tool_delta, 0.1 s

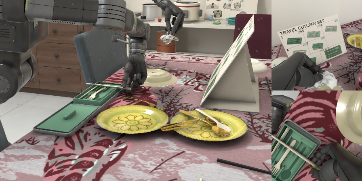R -42 418 1276, -33 51 -80, 21 86 47, 11, tips 15 33 124, 23 60 125, 6 57 124, -10 40 65, -21 39 59. L 144 243 1451, -14 91 -40, -94 0 33, 0, tips 19 -41 125, 26 -52 126, 5 -44 124, -10 -43 56, -22 -42 51. Base. Camera 1197, 0 32 95, 100 1 0

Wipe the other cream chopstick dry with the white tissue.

R501503501501500499507t500500500i500500500m501514503r500500500l500500500 L500500500t497490496i496509497m500501499r500500500l501501500 B500500500
